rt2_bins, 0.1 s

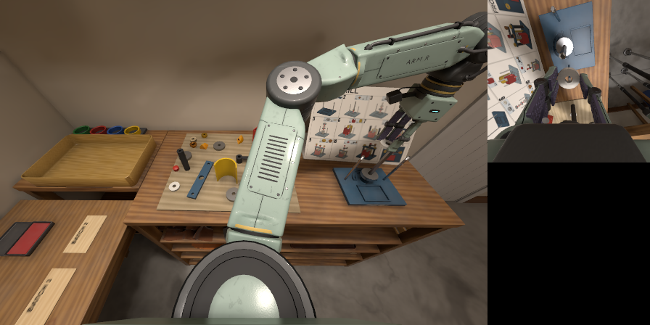R 602 -435 1020, -1 1 -100, -98 22 1, 38. Base. Head 0 49. Camera 234 0 1338, 66 0 -75, 0 -100 0

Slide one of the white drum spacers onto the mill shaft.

0 128 120 126 128 128 128 191 128 128 128 128 128
